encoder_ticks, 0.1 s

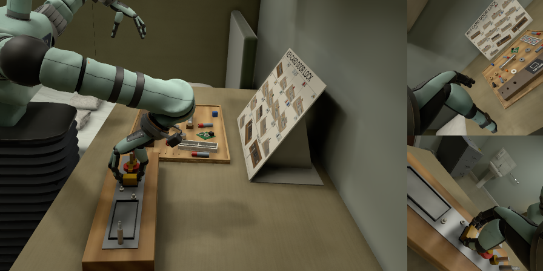R joints 94 88 -96 83 -117 138 -39, 419 -479 887, -1 2 -100, -100 6 1, 24, tips 13 21 104, 21 57 105, 6 58 105. L joints 138 78 -82 139 126 -101 123, 384 131 1084, 0 0 -100, -100 0 0, 81, tips 13 10 103, 18 -89 104, 3 -90 105. Torso joints 169. Base. Camera 474 -1218 1327, 13 90 -41, 99 -12 5
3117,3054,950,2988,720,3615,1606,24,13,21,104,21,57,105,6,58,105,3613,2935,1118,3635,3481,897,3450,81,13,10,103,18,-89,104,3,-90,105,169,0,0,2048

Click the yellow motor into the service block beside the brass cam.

3113,3051,952,2985,723,3611,1609,9,17,56,89,18,39,99,4,41,98,3613,2934,1118,3634,3481,897,3450,81,13,10,103,18,-89,104,3,-90,105,169,0,0,2048
